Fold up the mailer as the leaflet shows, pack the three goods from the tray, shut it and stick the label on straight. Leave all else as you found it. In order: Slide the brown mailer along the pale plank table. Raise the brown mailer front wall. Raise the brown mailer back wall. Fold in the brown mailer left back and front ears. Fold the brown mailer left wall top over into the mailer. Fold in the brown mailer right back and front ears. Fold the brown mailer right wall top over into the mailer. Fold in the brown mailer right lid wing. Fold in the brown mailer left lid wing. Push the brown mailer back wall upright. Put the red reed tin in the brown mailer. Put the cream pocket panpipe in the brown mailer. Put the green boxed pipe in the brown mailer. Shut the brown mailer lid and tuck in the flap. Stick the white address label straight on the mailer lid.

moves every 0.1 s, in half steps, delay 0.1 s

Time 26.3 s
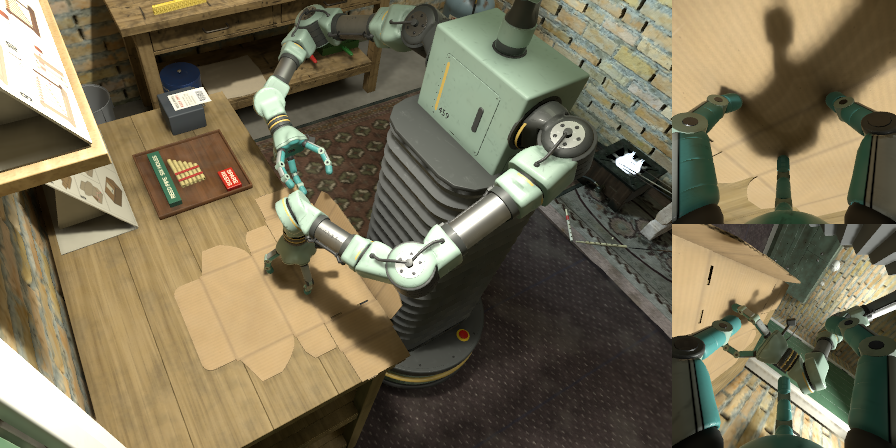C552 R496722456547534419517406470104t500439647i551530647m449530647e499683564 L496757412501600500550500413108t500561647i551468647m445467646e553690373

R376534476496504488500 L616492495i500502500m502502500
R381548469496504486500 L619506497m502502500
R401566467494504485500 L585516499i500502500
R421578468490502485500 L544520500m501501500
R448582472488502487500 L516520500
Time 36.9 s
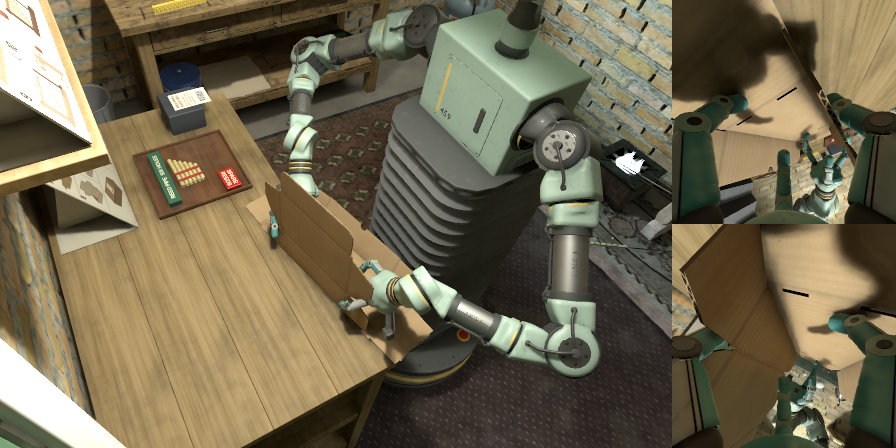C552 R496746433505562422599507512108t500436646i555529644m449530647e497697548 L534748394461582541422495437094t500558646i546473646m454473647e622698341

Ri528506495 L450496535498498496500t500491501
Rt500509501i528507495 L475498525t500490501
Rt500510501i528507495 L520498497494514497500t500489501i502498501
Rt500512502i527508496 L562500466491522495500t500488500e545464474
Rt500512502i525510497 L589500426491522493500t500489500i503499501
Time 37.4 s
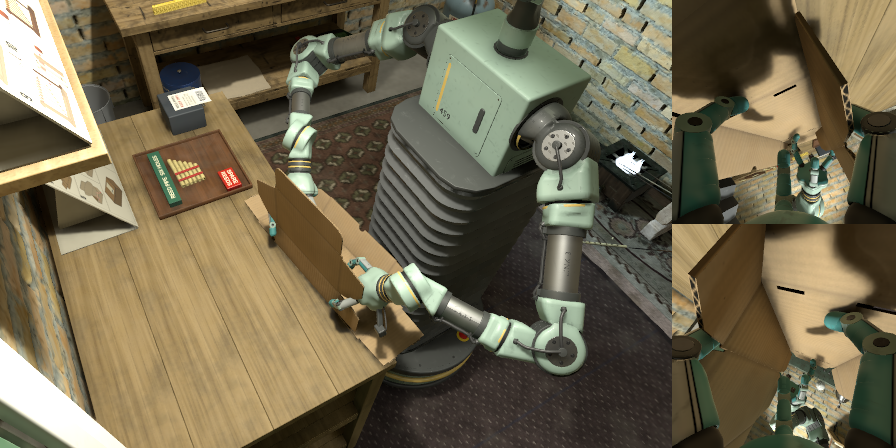C552 R496746434505563423599507512107t500437646i556525645m449530647e497696549 L531748394459581542425496434091t500555647i545473647m454473647e618701343

Rt500509501i524507497 L593494397495512493500i502500500
Rt500502500i510506500m501500500 L585480412502490486500i500500499
Rt500502499i494500501m505497500 L576470446509470479500t500503500
Rt500503500i488498501m508495500 L563486486514454472500t500506500
Rt500503500i492498501m506496500 L548510512518446471500t500506500
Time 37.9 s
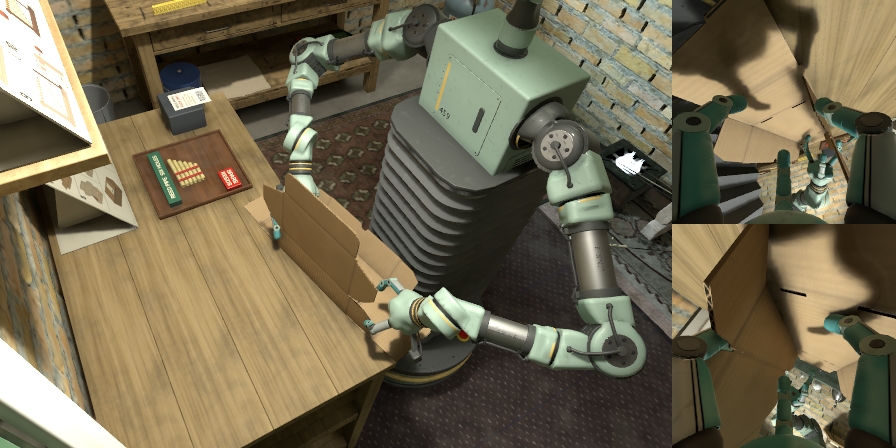C552 R497748433506564423599508514099t500441647i550527647m451528647e496697547 L549744379465584542428504431088t500549647i547473646m454473647e635688337

Rt500503500i496498500m504498500 L517524536520446471500t500504500
Rt500504500m502499500 L484520544521450475500
L455502524518458480500
Rt500503500 L440490492512466484500
Rm499500500 L438482474510472487500
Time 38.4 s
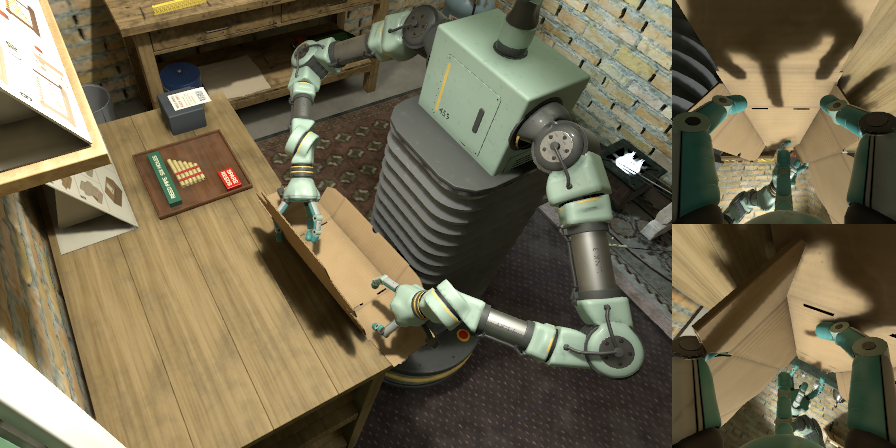C552 R497749433505562421599509513086t500445647i541525647m456525647e498699548 L548746384466584541460527412091t500554647i547473646m454473647e636689337

Rt500501500i503500500 L438482476508476487500
Rm499501500 L439484494509478489500
Ri504500500 L441488512509480491500
L448494533507484493500
L454498550505486493500
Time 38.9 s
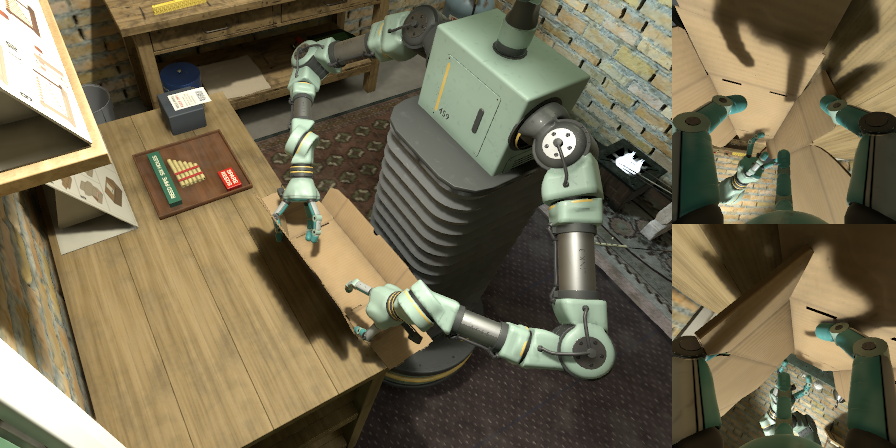C552 R497749433504562421599509513086t500446647i540525646m456526647e498699548 L535743382466584542478536409091t500553647i547473646m454473647e624691337

Rm499500500 L464504565
L471508572
L485512569
L498512559t500501500
L505510538
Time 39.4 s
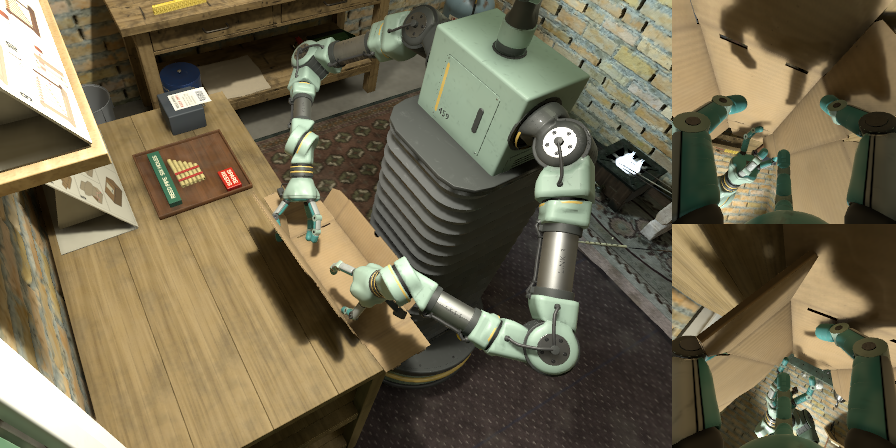C552 R497749433504561421599509513086t500445647i540526646m455526647e498699548 L528744395466585541484538409091t500554647i547473646m454473647e612696340

L508506513
Rt500500499 L519500461
L535494413498502502500
L560494387493514509500
Rt500501501 L579496393490526513500e601450473
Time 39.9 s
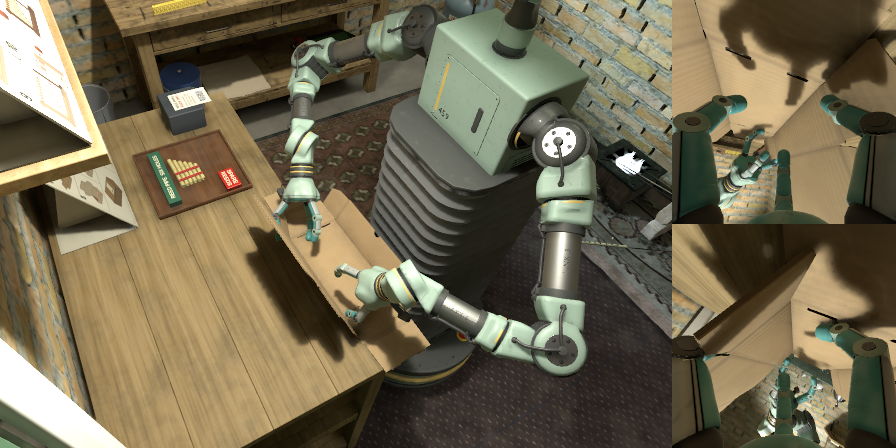C552 R497749433505561421599509513087t500445646i540526646m455526647e498699548 L532744389466585541483537409092t500554647i547473646m454473647e615695339

L566500431491526511500
L536502467
L511502493498506502500
hold
hold
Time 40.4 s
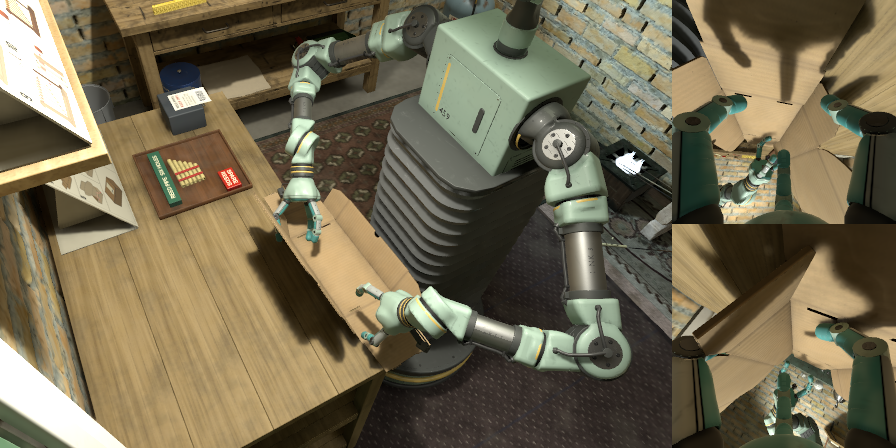C552 R497749433504562421599509513087t500445647i540525646m455526647e498699548 L541743378466584541469532410092t500554647i547473646m454473647e629689336

hold
L488494530491492489500
L470486562481484478500
L450482593472478469500
L437488605465474464500
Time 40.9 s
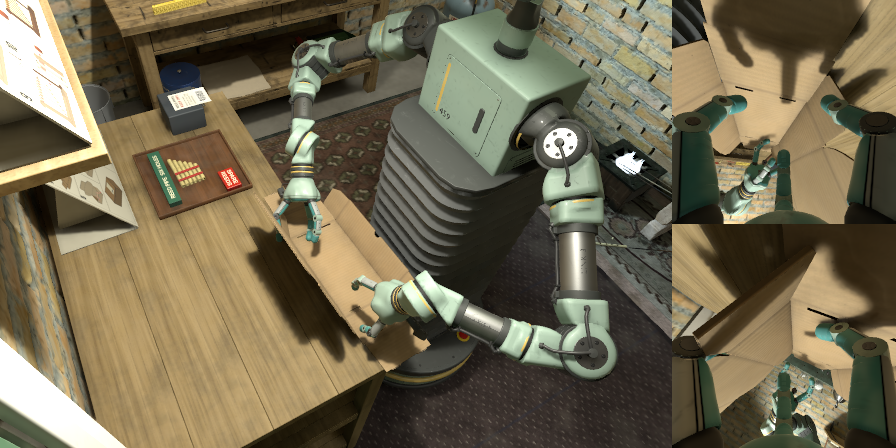C552 R497749433504562421599509513087t500445647i540525646m455526647e498699548 L539742384471589535476528407092t500554647i547473646m454473647e623690336

L428500614463470460500
L424514617461470461500
L434536599465472464500
L447554575470476470500
L467566541479484481500
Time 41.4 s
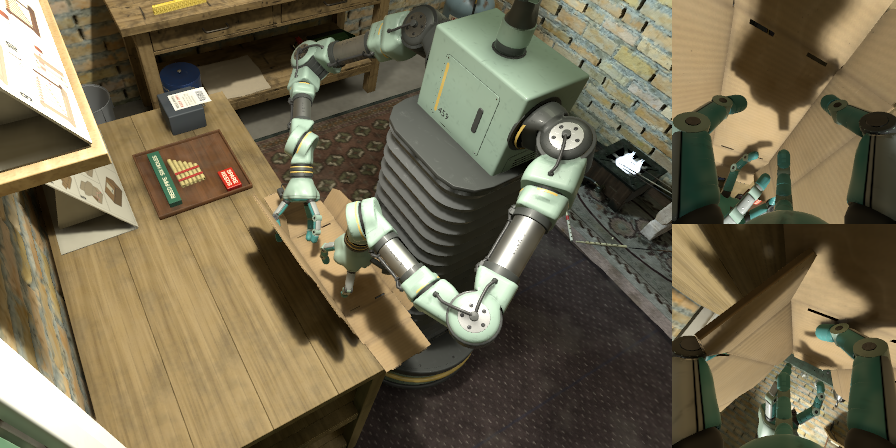C552 R497749433505562421599509513086t500445647i539526646m455526647e498699548 L524745406494600506501506400092t500554647i547473646m454473647e578689348

L480566515
L492556499e499534524
L498542496
L500530498
R502506502500500498500 L500522500
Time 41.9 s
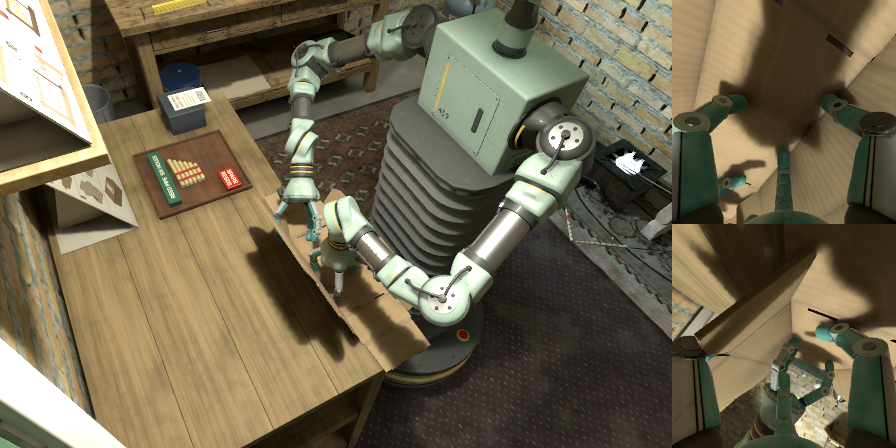C552 R497749433505562421599509513087t500445647i540525646m455526647e498699548 L520757409500600500506500400092t500554647i547473646m454473646e568694358

R500500500498500488500 L502518500
R498496500499500476500 Li499500501m498499501
R494494499497500462500e483482492 Lt500499500m497499501
R489494495496502452500i504502500m498501499 Li498500502
R487494494495502444500t500494499i508505500m493504500 Lm496499501
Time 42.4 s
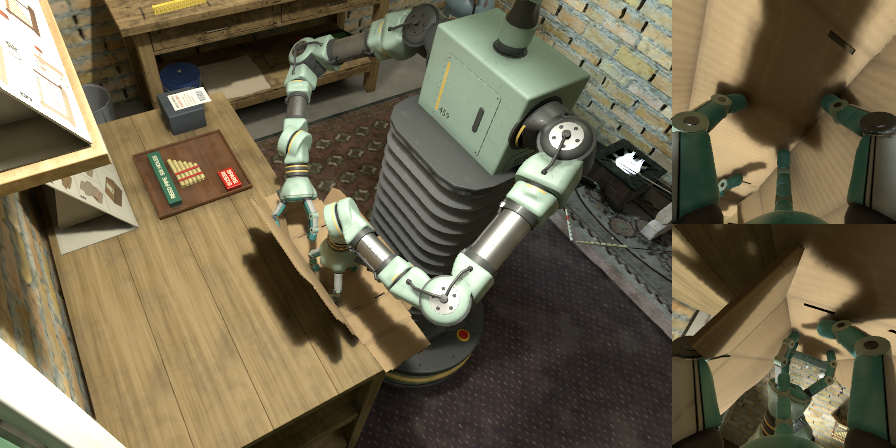C552 R497749433514560421599494513089t500445647i544525647m455526647e496697547 L520757409499600500506500400091t500554647i548473646m455474646e569695359

R487494494494502440500t500493499
R492496497495500446500t500493499 Li497500502
R496498499496500456500 Lm495499501
R500500498496500472500 Li497500501
R504502498t500501501 Lm494498501
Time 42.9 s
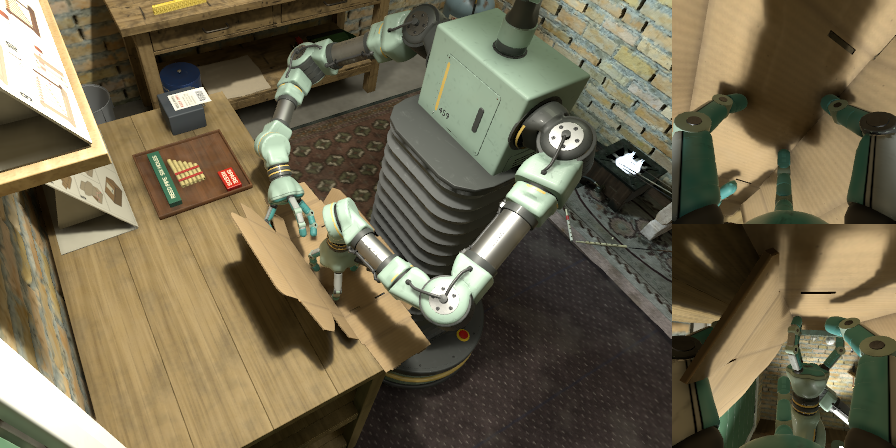C552 R494746432534549419591460513105t500437646i551530647m448530647e495698544 L520757409500600501506501400091t500554647i548473647m455474646e569695359

Rt500502501
Lt500499500
Rt500503500 Li496500501m493497501
hold
R504504499t500501500i496497500m504498500 L504516499
R492496501500500498500 L502508498i496499501m492497501
R484490502500500500500i496498500 L500504498
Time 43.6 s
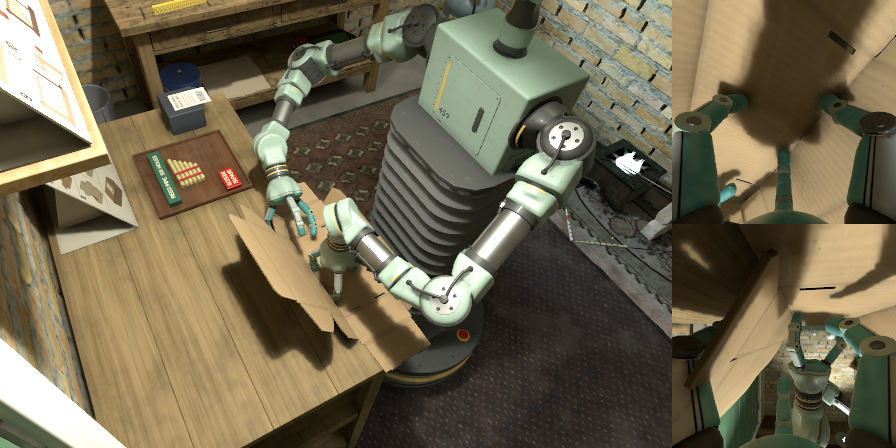C552 R494746432535547419589457513103t500439646i551529647m449529647e496699543 L520757409500600501506501400091t500554647i547473647m455474647e569695359

R486490502t500505500i496498500m503498500 L496502497498500500500
R490494501t500509500i491495500m508495500 L491504495m494497500
R490498497500502500500t500510500i490494499m509495499 L485504490498502500500i497501500
R483500492500504500500t500510500i490494499m510494499 L476504485m497499499
R474500485500504500500t500499500i506503500m496503500 L465504478498504500500t500501500m498501499
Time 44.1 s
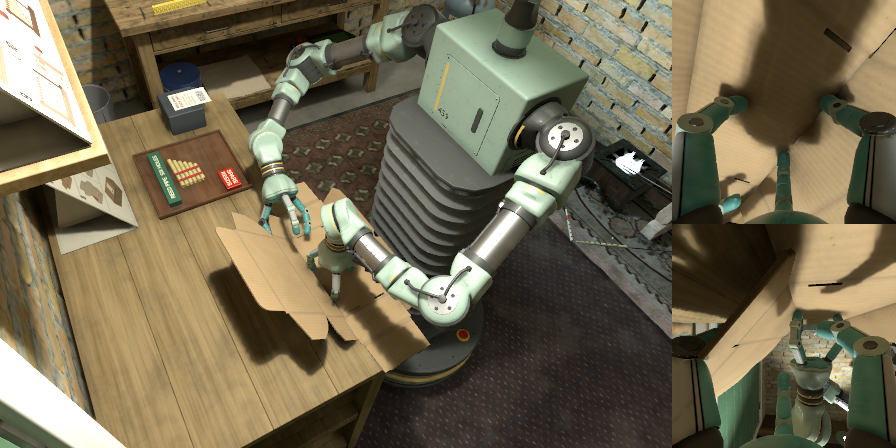C552 R491744432535547419589457513084t500446646i541524646m458524647e495698543 L518757408500600501505501400093t500553647i545472647m451470647e568694359

R467502482500506500500t500497500 L458504475500506500500i500501500
R463502483500506500500t500496500 L456504475500506500500m498502500
R468502484500506500500 L461504479m499502500
R476500487i501501500 L472504484498504502500i501500500m499503500
R485500492m499500500 L484502488m499503500
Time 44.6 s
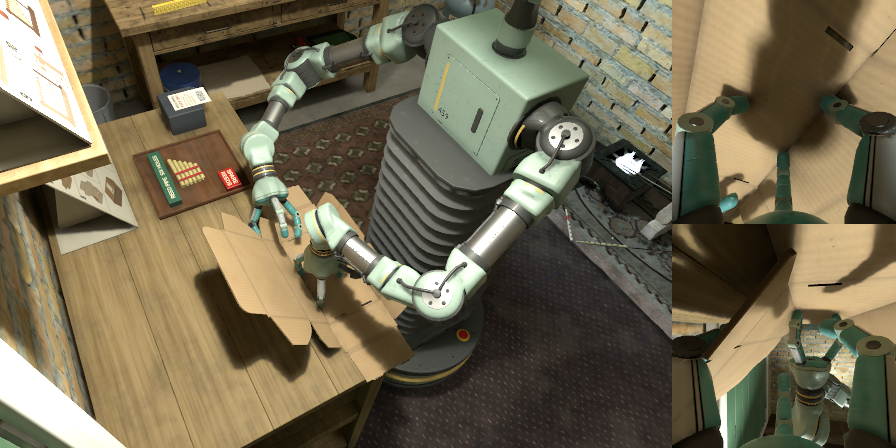C552 R484744429532547418589456510091t500445646i546526646m454527647e494699539 L510757404501600501501500400092t500554647i545473647m451471646e565693361

R494500497500502502500t500501500 L502500498i502500500m499503500
L515498504m500503500
L521500509
L521504509m502500500
L515510506m502499500
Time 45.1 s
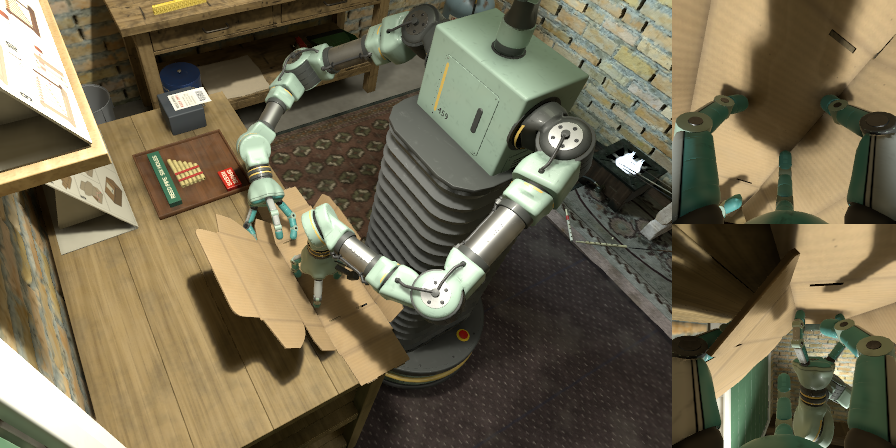C552 R482744428531547417590457509092t500446646i546527646m454527647e493699538 L509757403500600500500500400092t500554647i546473647m451474646e565693361

R502502500 L508516503
Rt500501500 L504520501i501499500
L504524499
hold
Li501498501m500499501
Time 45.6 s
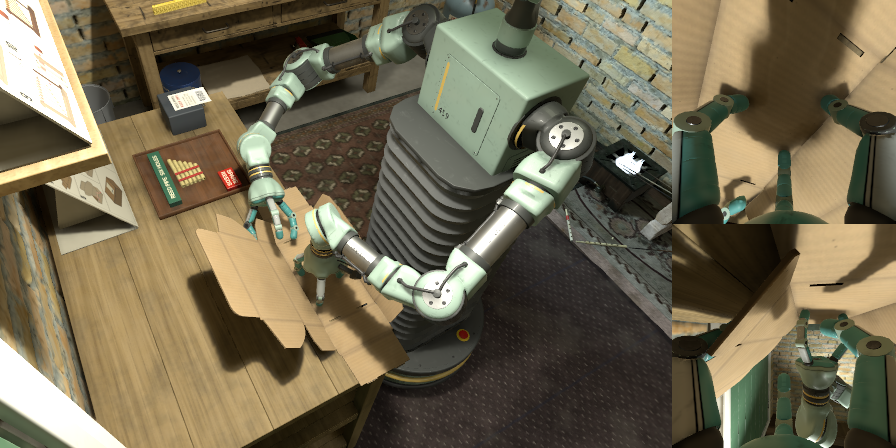C552 R482744428531547417590457509091t500446646i546527646m454527647e493699538 L510757404500600500500500400091t500554647i546475646m453474646e566693361

Li501497501
hold
Rt500501500
hold
Li501497502
Rt500501501 Li501496502
R500502498
L506524501m500499501
Rt500501500 Li501496502
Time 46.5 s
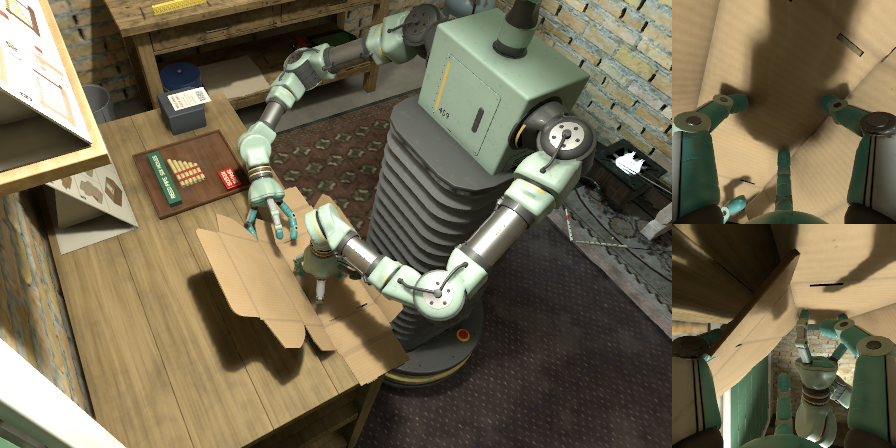C552 R482744428531547417590457509091t500446647i546527646m454527647e493699538 L510757404500600501500501400091t500554647i547474646m454473646e566693361

Lm499499502
Li501495502
Rt500501499
R502502500
R512502500497498506500
R525502503494494515500
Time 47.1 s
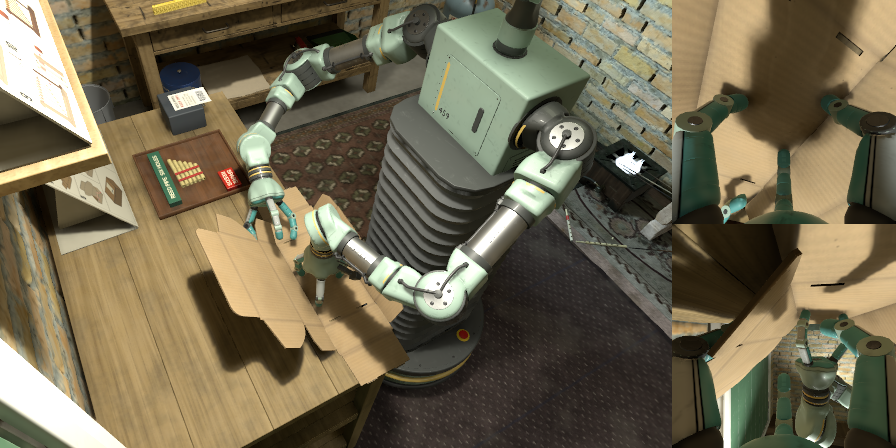C552 R482744428531547417590457509091t500447646i546527646m454527647e493699537 L510757404500600501500501400091t500554647i547474647m454473647e566693361

R533500506493492523500 Lm498499500
R537500507496494531500t500501500 Li500494501
R538502509497494539500t500501500 Lm497499500
R540506511498494545500
R536510513498494545500t500501501 Lt500499500
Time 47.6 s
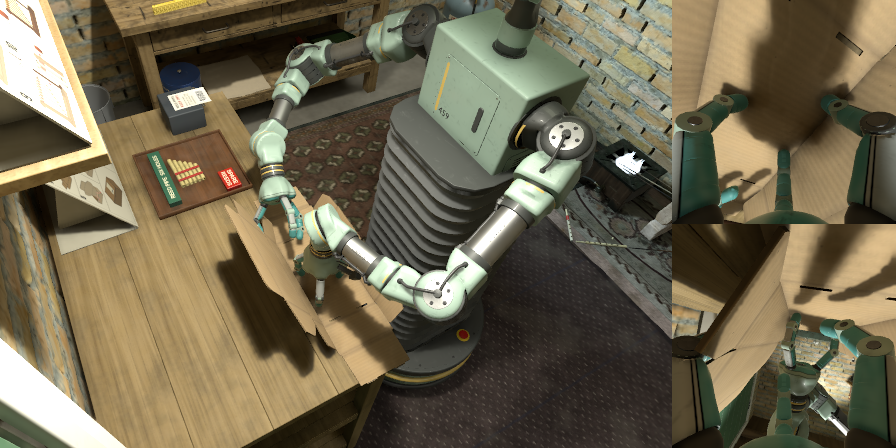C552 R488744429524550417596477514092t500445646i546527646m454527647e494698542 L510757404500600501500501400091t500554647i547474647m454473647e566693361

R532510510499496538500 Lm497498501
R523512509500498530500t500503501 Li500494501
R519512506501500524500
R512516502t500504500
R510518499501500508500t500504500 Li500494501
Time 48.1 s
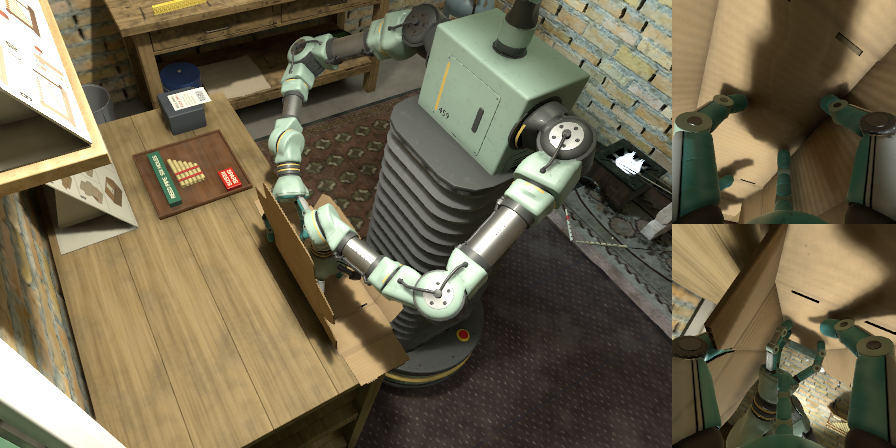C552 R492746432513554417599502516092t500444647i546527646m454527647e495696547 L510757404500600501500501400091t500554647i547473647m454473647e566693361

R505520495
R503520496t500504500 Lm496499501
R501518496 Li500493501
R502518498t500504500i503500501
Rt500504500i505501501
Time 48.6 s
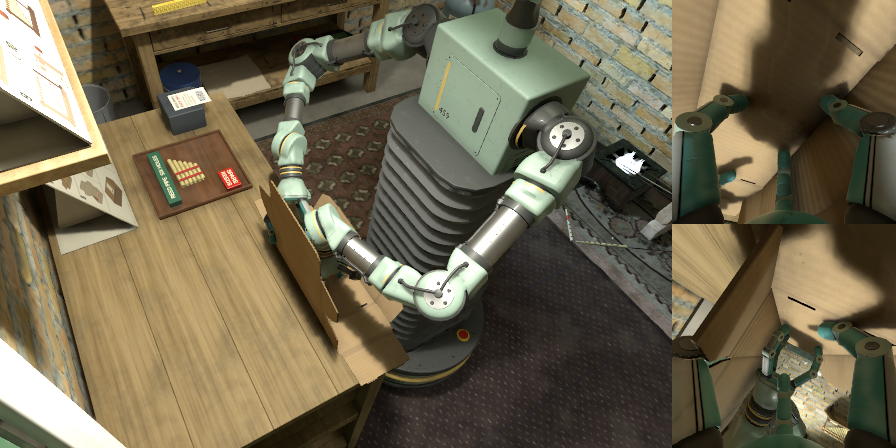C552 R493749431512554417599504516089t500446647i542527646m454527647e496697547 L510757404500600501499501400091t500554647i546473647m454473647e566693361

R504514498i507501501
Ri510501501 Lm497498500
R504512498i511501501 Li501493501
Ri513501500
Ri514501500 Lt500501500
Ri515501500 L508516503
Ri516502500 L517496504
Ri517502500 L531468494501494504500m497499501e518484471
